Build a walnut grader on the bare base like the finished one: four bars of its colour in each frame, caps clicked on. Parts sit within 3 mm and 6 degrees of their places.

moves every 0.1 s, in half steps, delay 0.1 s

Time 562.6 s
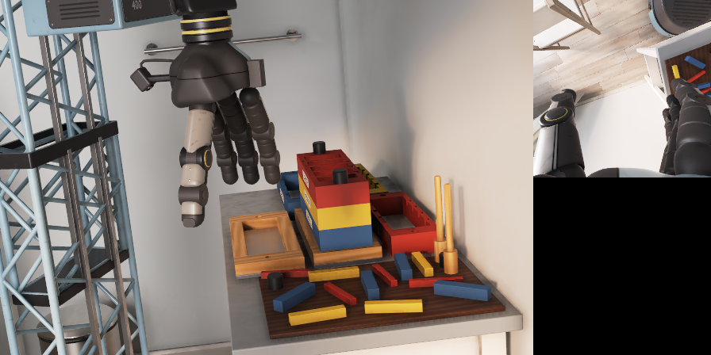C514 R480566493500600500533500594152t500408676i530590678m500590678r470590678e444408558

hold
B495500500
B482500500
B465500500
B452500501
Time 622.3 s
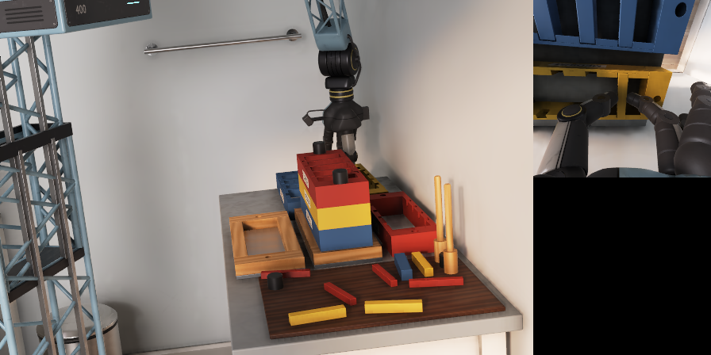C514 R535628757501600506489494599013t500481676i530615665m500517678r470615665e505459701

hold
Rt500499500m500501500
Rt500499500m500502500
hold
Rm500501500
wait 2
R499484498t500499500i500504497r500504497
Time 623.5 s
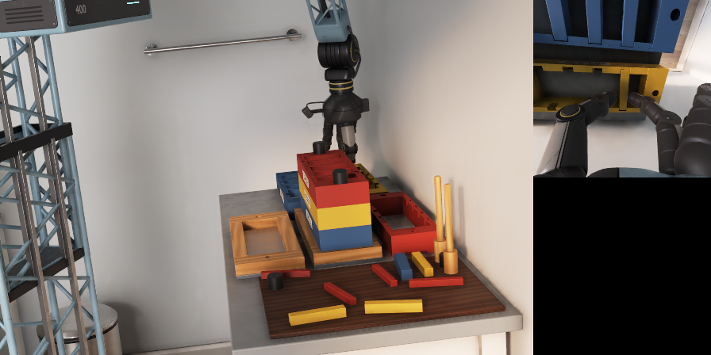C514 R536618753501600506489494599019t500478676i530622659m500521678r470623658e504450697

R522464380t500498500i500503497r500501499
R527478364r500501498
R526480362i500505496r500503497
R524480363500502500500i500505496r500504496
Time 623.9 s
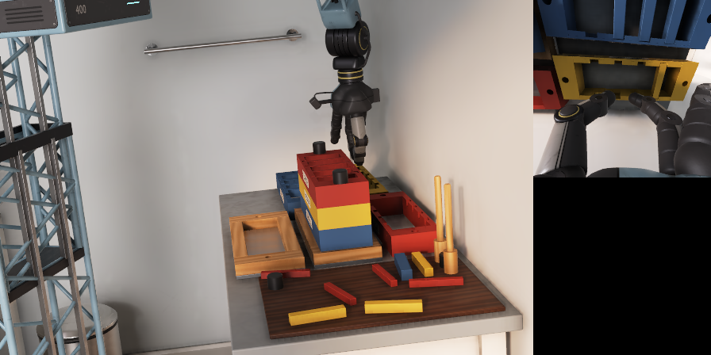C514 R541612728501600506489494599022t500476676i530622659m500521678r470621660e506442678

R522480362i500503497
R519480362498504501500i500501499e490484385
R516480361498506501500i500502498e487488386
R513480362498508501500e480484392
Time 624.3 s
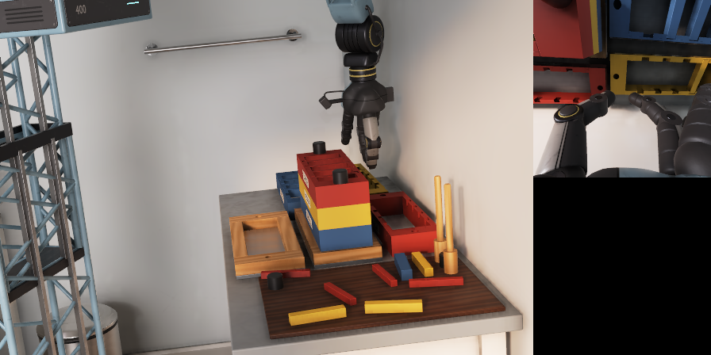C514 R546608700501600506491494599022t500476676i530623659m500522678r470622660e504439655

R510478361498508501500e477484398
R508480362498508501500e472484398
R506480361500510500500e469488400
R502480363500510500500
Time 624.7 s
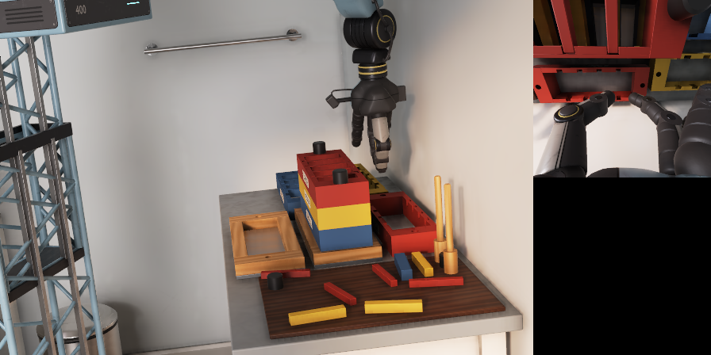C514 R548604673502600505497495600022t500476676i530623659m500522678r470622660e499435634

R501480361498512501500
R499478362498512501500
R497480361498512501500
R495480362498512501500
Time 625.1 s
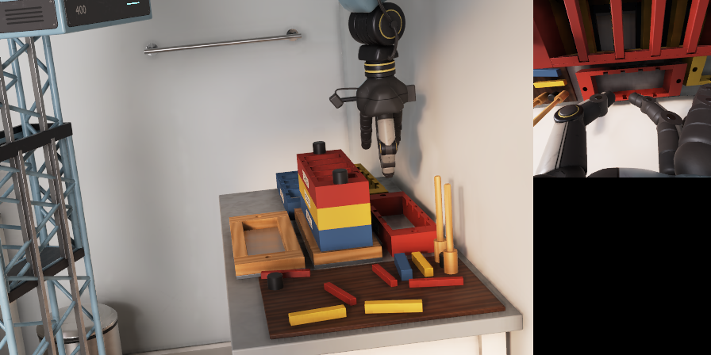C514 R548600645502600505505495600022t500476676i530623659m500522678r470622660e490433616

R492480361499510503500
R493480363498508501500
R488480361498508501500
R486480362498508501500
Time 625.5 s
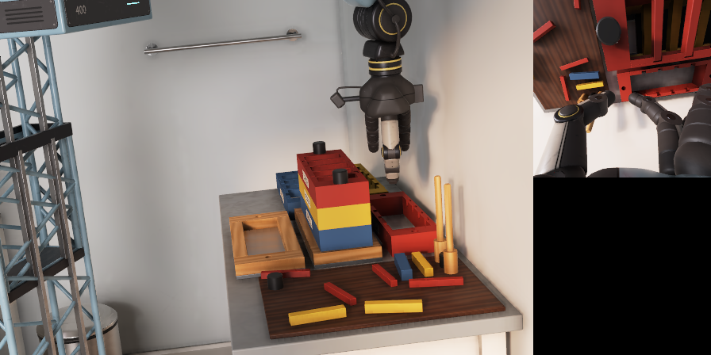C514 R546596617501600504511496599022t500476676i530623659m500522678r470622660e480433599

R484480363e439508421
R481480365500504500500
R475480363
R473486364r500505496
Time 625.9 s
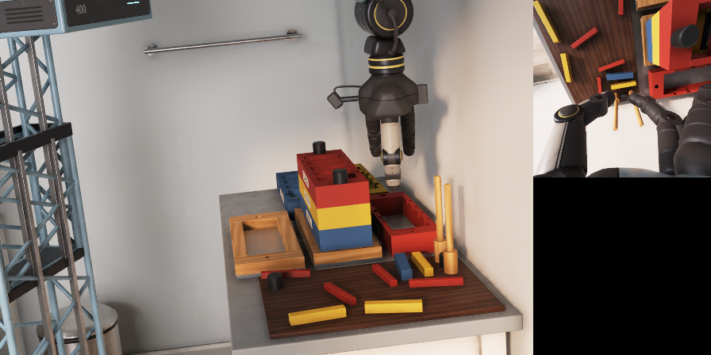C514 R543592590501600504514496599022t500476676i530623659m500522678r470622660e467434584

R472496367
R474522370r500502498
R474550379
R480586405
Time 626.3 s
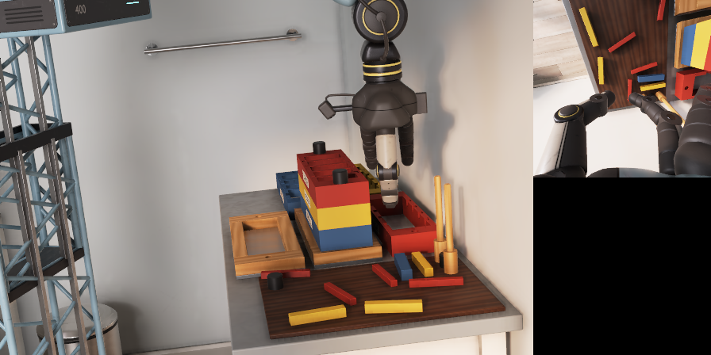C514 R538595564501600504514496599022t500476676i530623659m500522678r470625657e458442573

R486610431e497604470
R492622461e510608484
R495616480497502499500e518598496
R500588496e517572503
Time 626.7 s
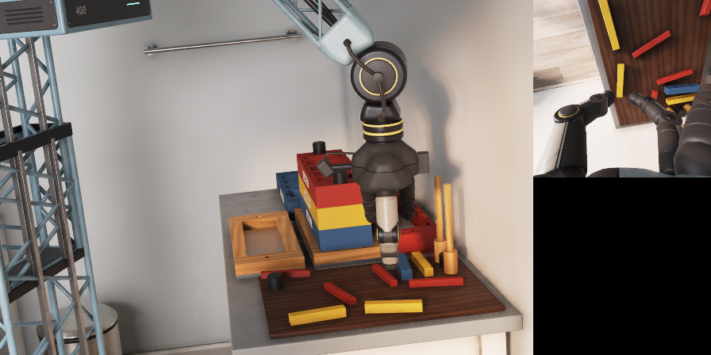C514 R536618553500600505515495599022t500476676i530623659m500522678r470625657e458463568

R501558502
R504528503
hold
hold
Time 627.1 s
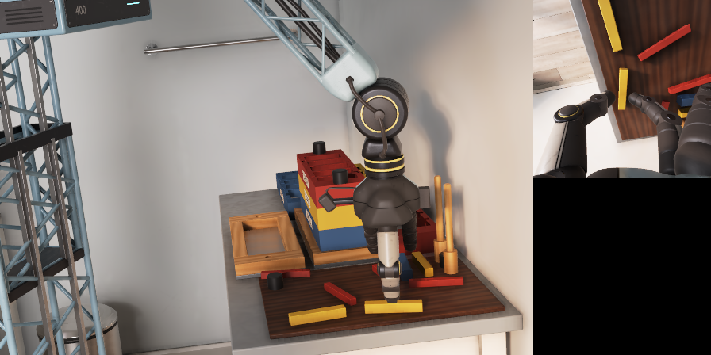C514 R536626553501600504515496599022t500476676i530623659m500522678r470625657e460470569

hold
hold
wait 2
R498512501
R499524503500498500500
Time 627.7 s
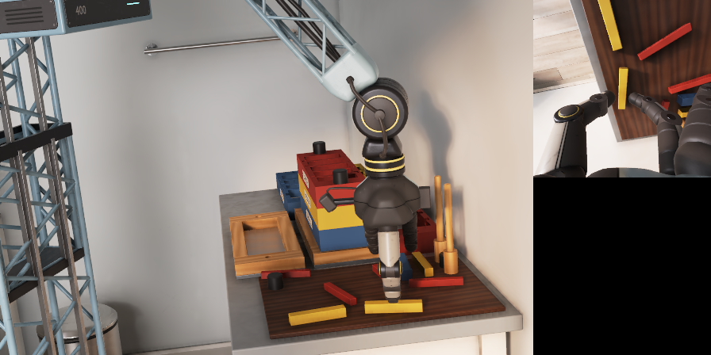C514 R536626554501600503515496599022t500476676i530623659m500522678r470625657e460470569

R499534503
R499530503
R499520503
hold
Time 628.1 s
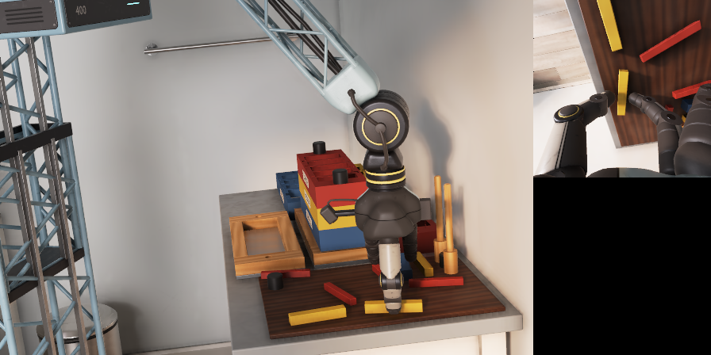C514 R536632554501600504514496599022t500476676i530623659m500522678r470625657e461475569

hold
Rt500502500i500502498m500499500
Rt500505500m500495500
hold
Rt500505500i500502498m500495500
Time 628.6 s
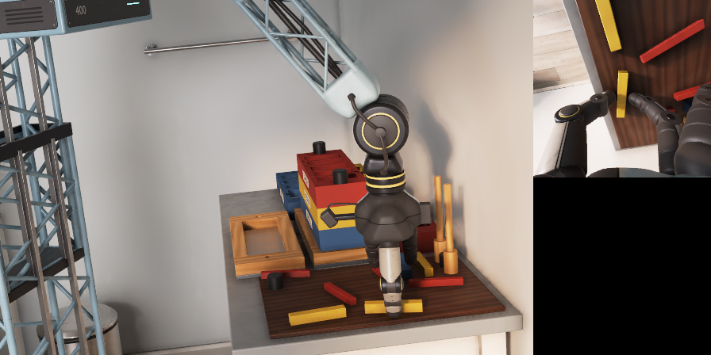C514 R536632554501600503514496599017t500479676i530623659m500519678r470625657e461475569

Rt500505500m500495500
Rt500501499m500498499
Rt500501499i500500499m500497498r500496503
Ri500499501r500494505
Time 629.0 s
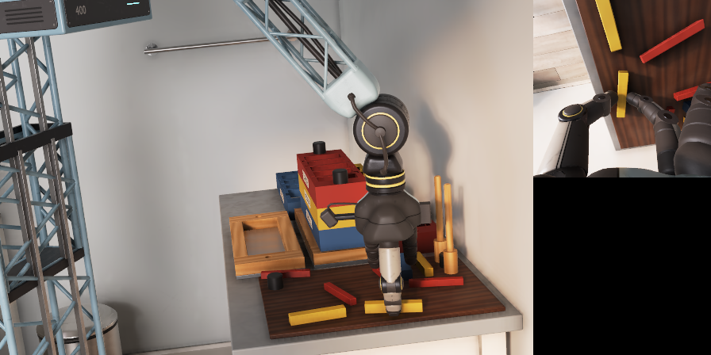C514 R536632554501600503514496599013t500481676i530621660m500517678r470623658e461475569

Rt500503499i500499501m500496499r500493506
Rr500495504
hold
Ri500499500r500497502
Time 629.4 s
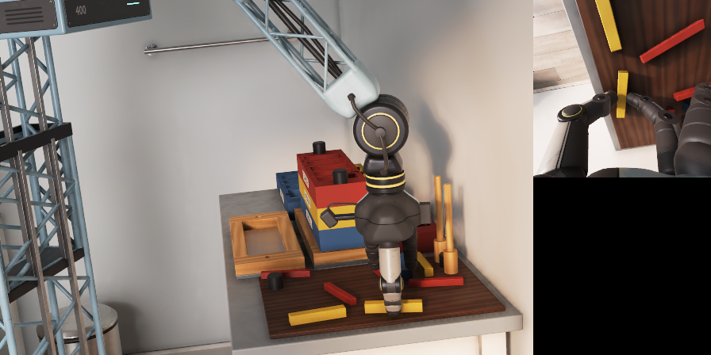C514 R536632554501600503514496599012t500481676i530620662m500517678r470616664e461475569

R500498500
R500496500
R500486500i500497503
R498472501
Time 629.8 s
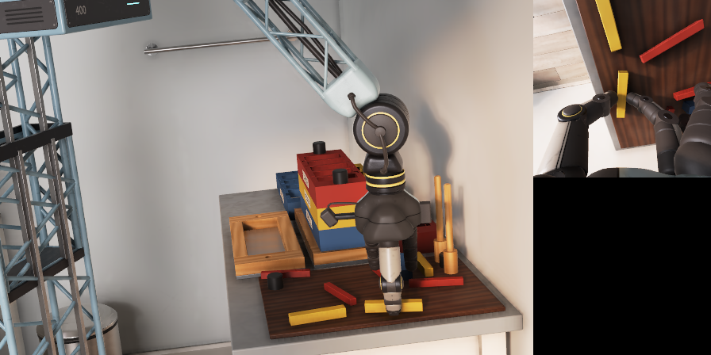C514 R536631554501600503514496599012t500481676i530618662m500517678r470615665e461474569

R498444501
R499414503i500502498
R503388510
R506372522
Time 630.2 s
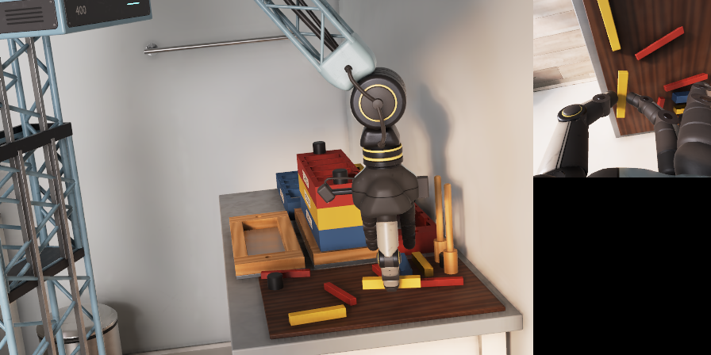C514 R536616555501600503514497599012t500481676i530615665m500517678r470615665e459460569

R510372544503498501500e486396512
R517382567503496501500e493402521
R523406591503496501500e507416532
R529436613503496501500e524434544
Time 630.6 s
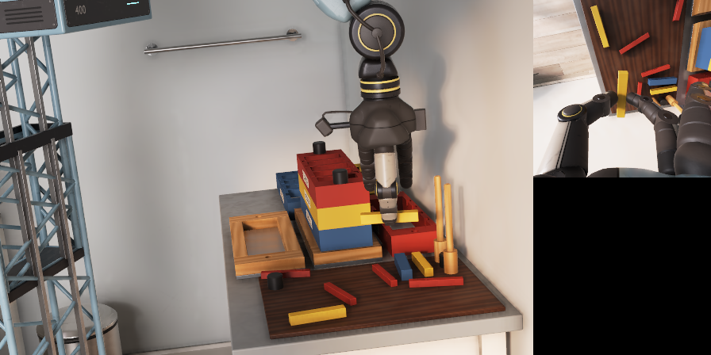C514 R538593566502600504512496599012t500481676i530615666m500517678r470615665e458440573

R530468630503496501500e540458550
R530492634503494501500
R528502635503494501500
R525508637504494500500
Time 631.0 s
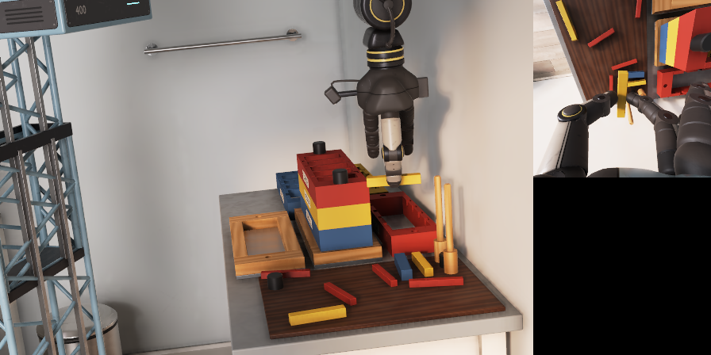C514 R544589593501600505509495599012t500481676i530615666m500517678r470615665e467433584

R521508639504494500500
R517510639
R514508638503494501500
R511508637503494501500
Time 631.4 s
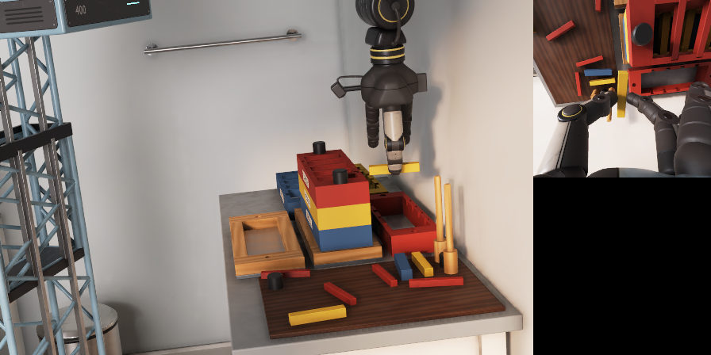C514 R547591620501600507505493600012t500481676i530615666m500517678r470615665e478431598

R510508638504494500500e545498565
R507508637504496498500e544500567
R503508639504494498500
R502508640502494499500
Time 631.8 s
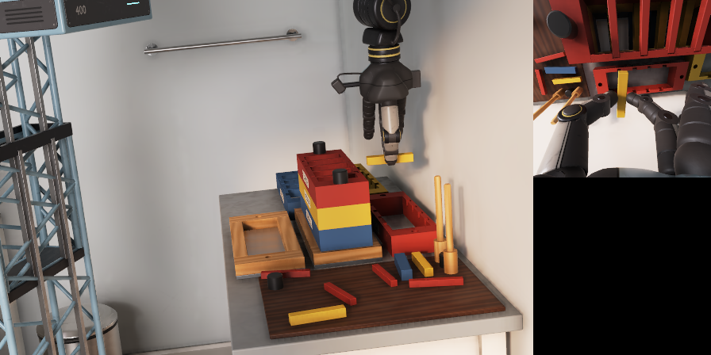C514 R549593651501600509501491600012t500481676i530615666m500517678r470615665e487430612

R499508639503494501500
R497510640503494501500
R494510637504494500500
R492508638
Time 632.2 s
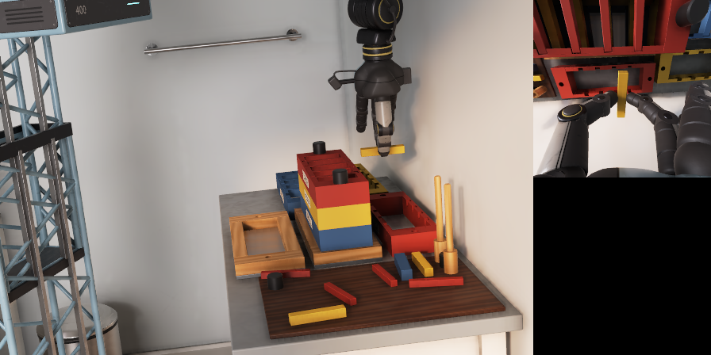C514 R548595676500599510498490599012t500481676i530615666m500517678r470615665e495430630

R489508637502494499500
R485508639502494499500
R483510638504494500500e523510589
R480508637504494500500e520512586
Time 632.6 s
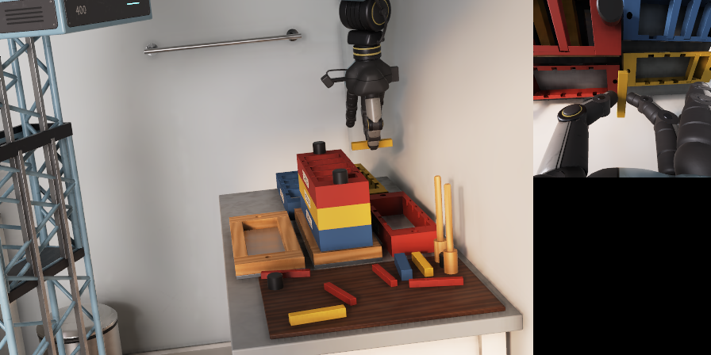C514 R545597704500599512494488599012t500481676i530615666m500517678r470615665e500431649

R477508634e515510590
R473510636502494499500
R472528629
R475554617503494501500
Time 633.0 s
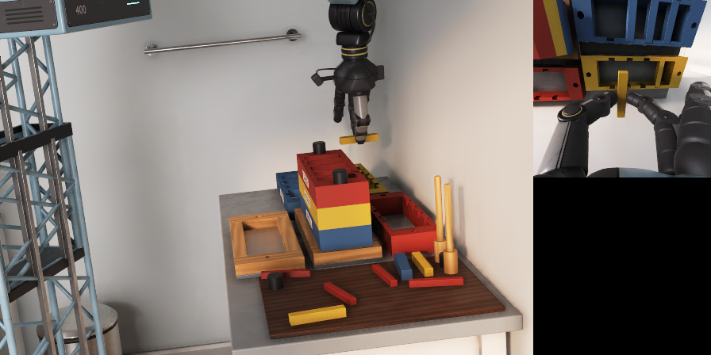C514 R540600730499599513491487599012t500481676i530615666m500517678r470615665e503434669

R480580592
R489598559
R494592528
R497570508
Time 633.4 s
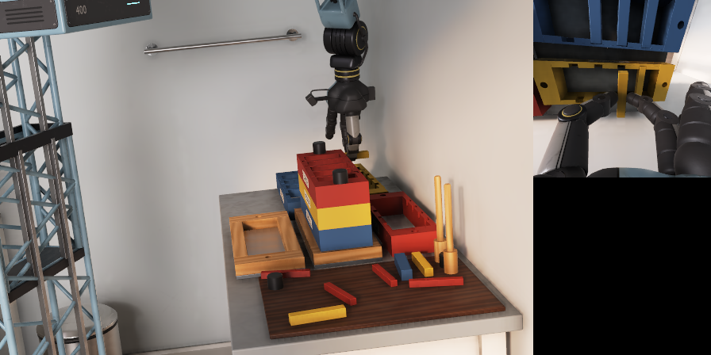C514 R537617744498599514489486598012t500481676i530615666m500517678r470615665e507450682

R502540499
hold
R501504497
hold
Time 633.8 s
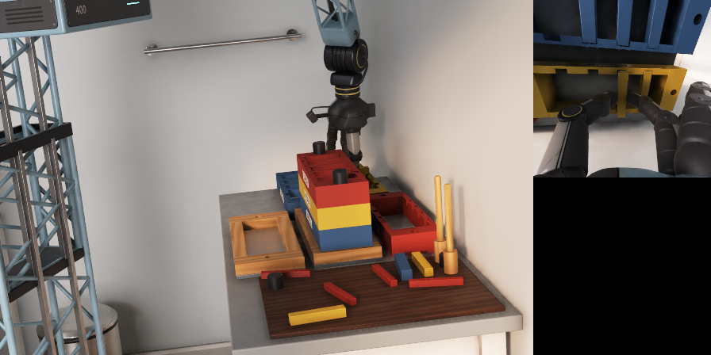C514 R537623744498599514489486598012t500481676i530615666m500517678r470615665e507454684

hold
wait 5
R500504500501500497500
R500508500
hold
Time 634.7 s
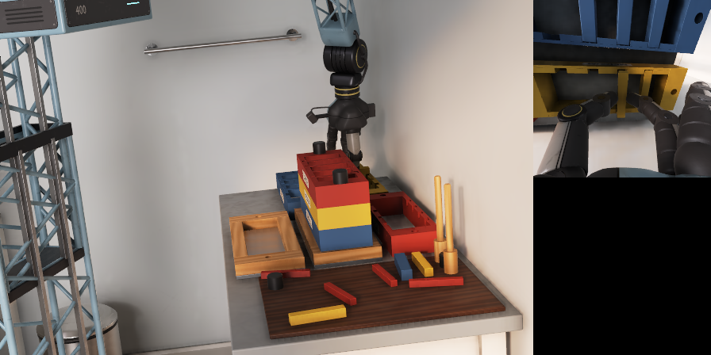C514 R537623744500599515489486598012t500481676i530615666m500517678r470615665e507454685

R501502497
R501500497496500500500
R500502500493500499500
R498502505488500499500
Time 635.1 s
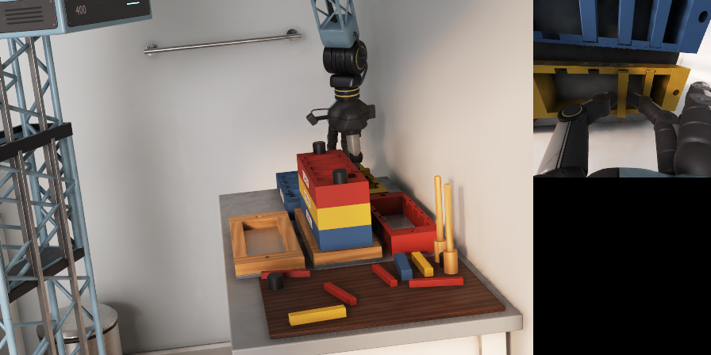C514 R537624744500599512489488599012t500481676i530614666m500517678r470615665e507454687

R498502505487500497500
hold
R500502500
R499508498498500501500
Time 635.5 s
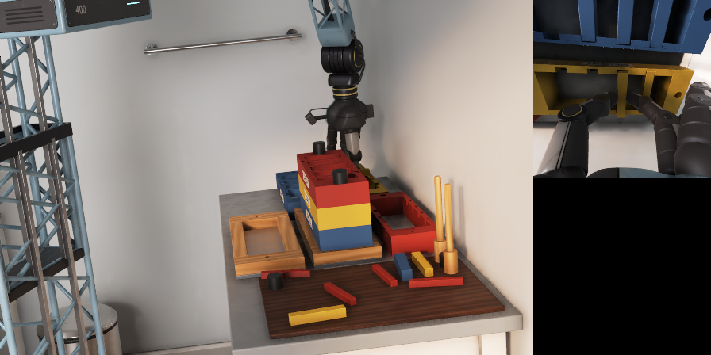C514 R537624745501600507489493599012t500481676i530614666m500517678r470615665e506453694

R499514498
R498516501
R500512500t500502500i500503497m500497499
Rt500501500i500501499m500499500
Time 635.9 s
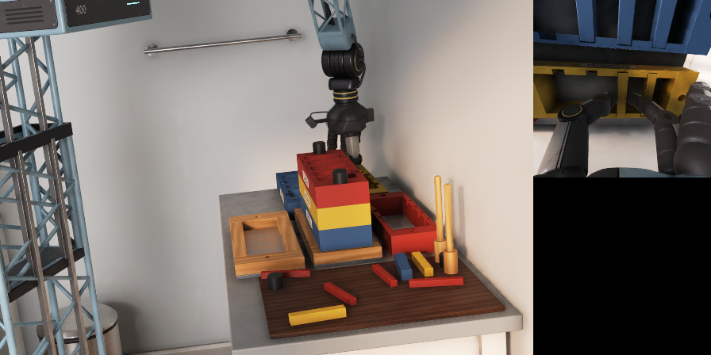C514 R537627745501600506489494599013t500481676i530613666m500517678r470615665e506456695

R499502498t500499500i500501500m500501500
R500502500
Rt500499500m500501500
Rt500499500i500501500m500501500
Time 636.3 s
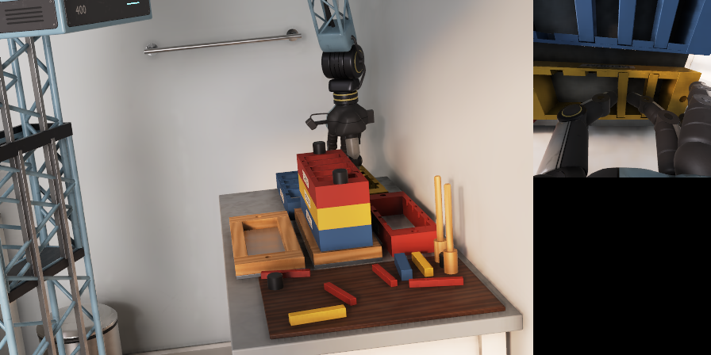C514 R537628745501600506489494599015t500480676i530614666m500518678r470615665e506456695

Rt500498500i500498502m500502500
Ri500500501r500501500
Ri500506496r500505496
Rr500506495
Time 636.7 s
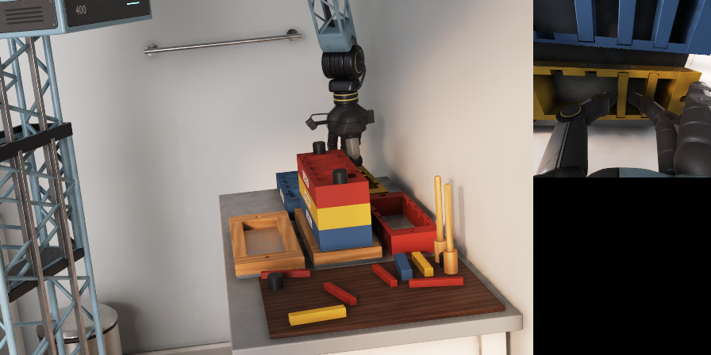C514 R537628745501600506489494599018t500478676i530612667m500520678r470618663e506456695

Ri500510492r500505496
Ri500509492r500503497
Ri500505496r500503497
Ri500505496r500505496
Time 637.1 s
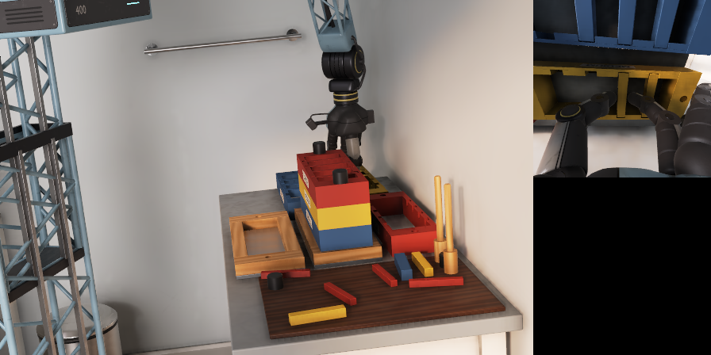C514 R537628745501600506489494599019t500478676i530621660m500520678r470616664e506456695

Rr500506495
Rr500504497
R500490500r500505496
R500472500r500505496
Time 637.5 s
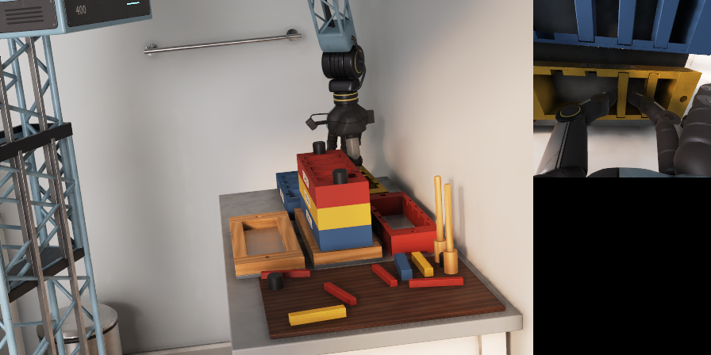C514 R537627745501600506489494599019t500478676i530623659m500520678r470621660e506456695

R504450485
R508432463
R517434425500498500500t500498500m500502500
R525450392e503458396
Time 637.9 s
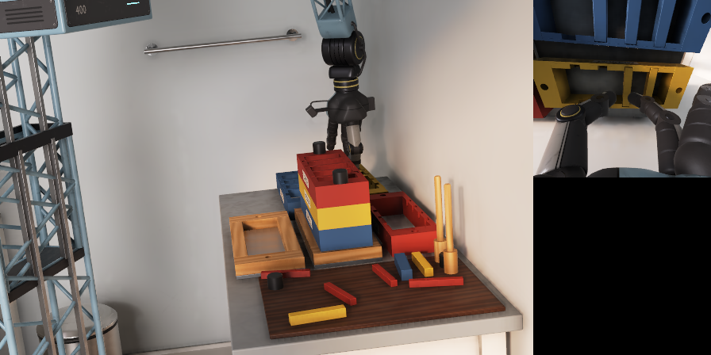C514 R539616738501600506488494599019t500478676i530623659m500520678r470625657e505445688

R531468369
R533474359
R530472361498498501500
R525472361
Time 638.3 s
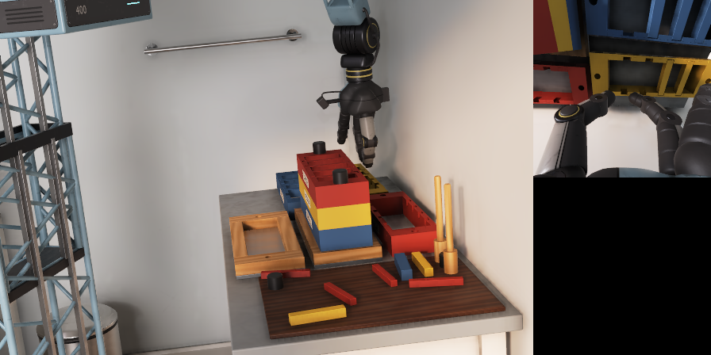C514 R545609711501600506487494599022t500476676i530623659m500522679r470625657e505440664

R521474361
R515474359498500501500
R507472359
R500472360498498501500
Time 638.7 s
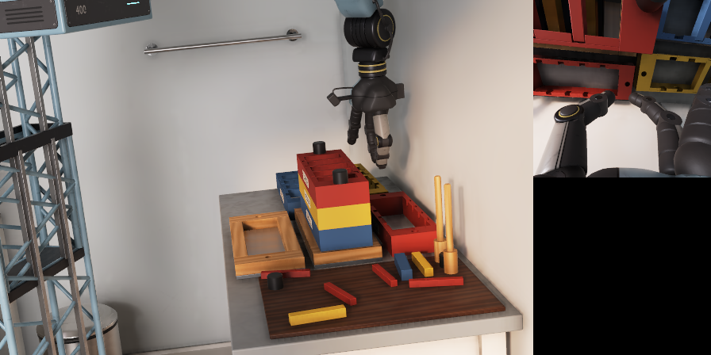C514 R548604683501600505487495599022t500476676i530623659m500522679r470625657e501436642

R496472360498498501500
R491472359
R487472359498498501500e452484397
R481472360e446482399
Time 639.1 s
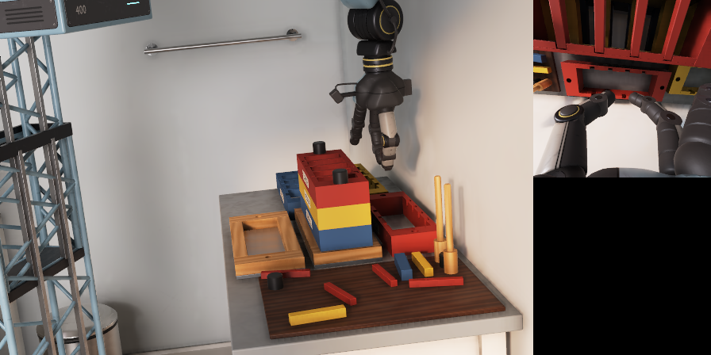C514 R547598655500600504485496599022t500476676i530623659m500522679r470625657e492432622

R478470359e443480406
R473470362498500501500e439480412
R469472364e436482415
R463474365498498501500e434484419
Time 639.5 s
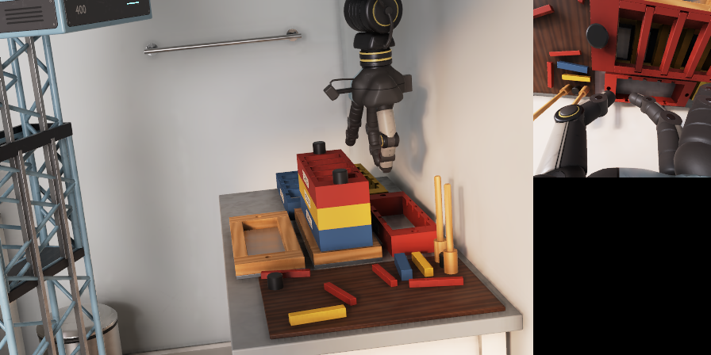C514 R542593627500600503484497599023t500476676i530623659m500522679r470625657e480428603

R458472365e429482423
R453472367497498499500e425482425
R447472370
R442472373498498501500
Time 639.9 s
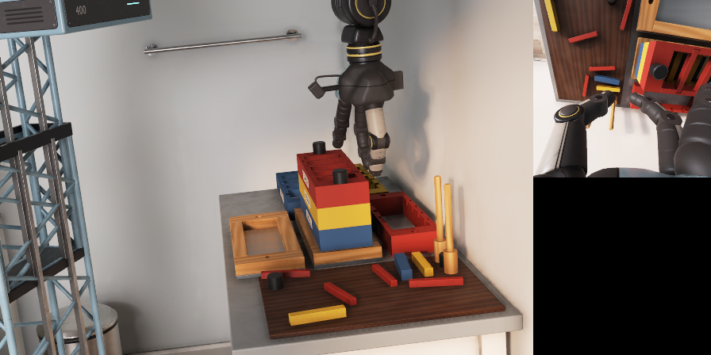C514 R533587600501600502483498599023t500476676i530623659m500522679r470625657e465424588

R436474373
R432474375498500501500
R428486380
R425504383498498501500
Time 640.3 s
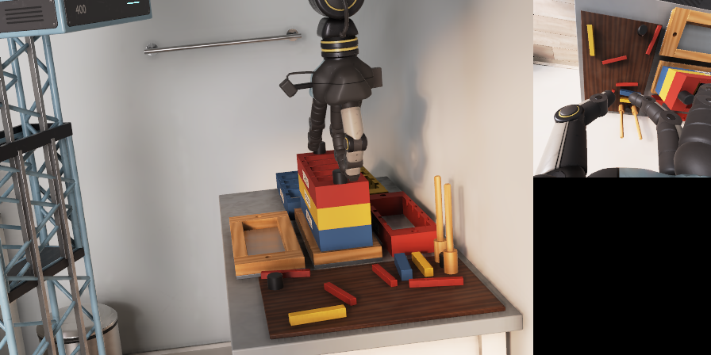C514 R520582575500600502483499598023t500476676i530623659m500522679r470625657e449421576

R429538392498498501500e441532447
R438574406e462560450
R453606427e488582457
R469626451e510596466
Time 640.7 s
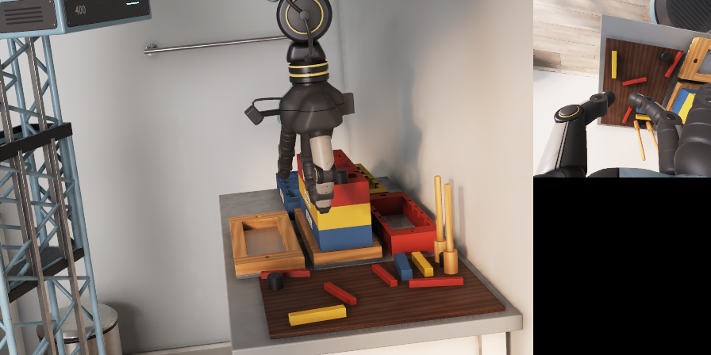C514 R508595556500600501482499598023t500476676i530623659m500522679r470625657e440432565

R484632472497500499500e526604476
R491630487
R498610496
R500578500
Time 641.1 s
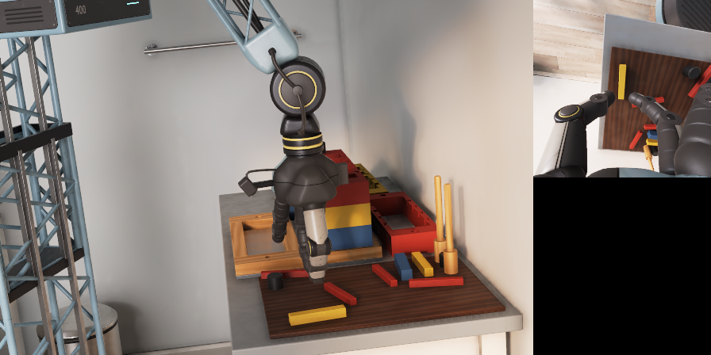C514 R505620552500600501482499598023t500476676i530623659m500522679r470625657e445452561

R503544501
R501518502
hold
hold
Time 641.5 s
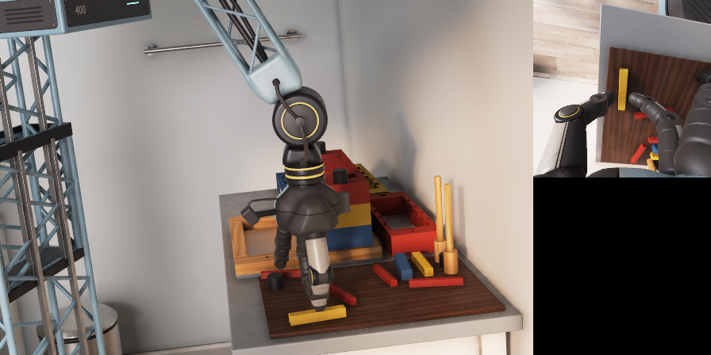C514 R505626552500600500482500598023t500476676i530623659m500522679r470625657e447457562

hold
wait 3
R501512502
R501524502
R499534503
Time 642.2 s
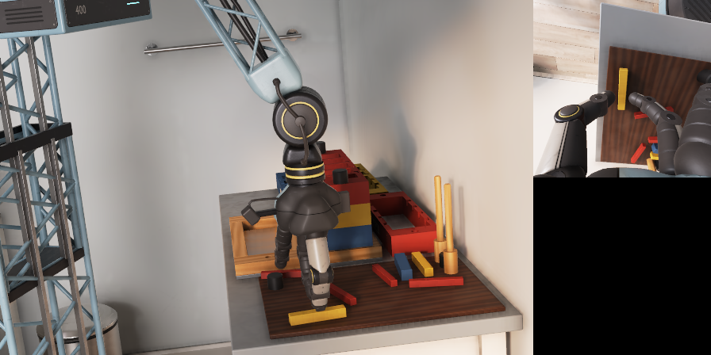C514 R505627552500600500482500598023t500476676i530623659m500522679r470625657e448459562

R500530500
R498520501
hold
hold
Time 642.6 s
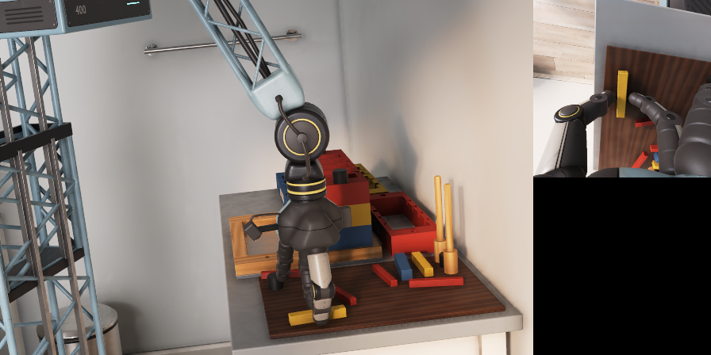C514 R505632552500600500482500598023t500476676i530623659m500522679r470625657e449462562

Rt500503500m500497500
Rt500506500m500494500
hold
Rt500506500m500494500
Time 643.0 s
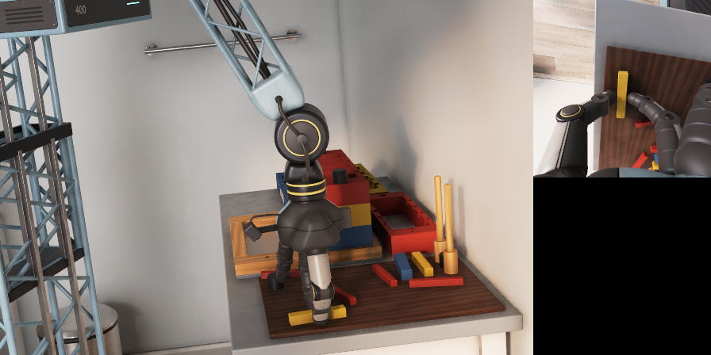C514 R505632552500600500482500598014t500480676i530623659m500518679r470625657e449462562

Rt500501499m500498499
Rt500502499i500500499m500495498r500497502
Ri500498501r500495504
Rt500504499i500498502m500495498r500493505
